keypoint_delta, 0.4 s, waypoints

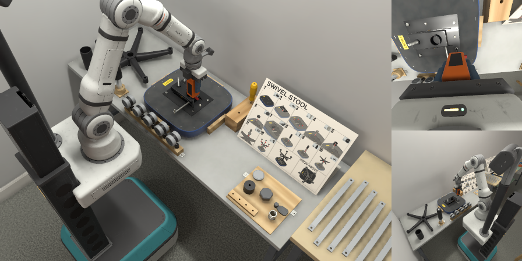R -9 1067 1074, 0 100 0, 69 0 -72, 42. Base. Camera 1965, 0 79 62, 100 0 0

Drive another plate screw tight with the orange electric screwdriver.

R499485501508500494493501507 B500500500
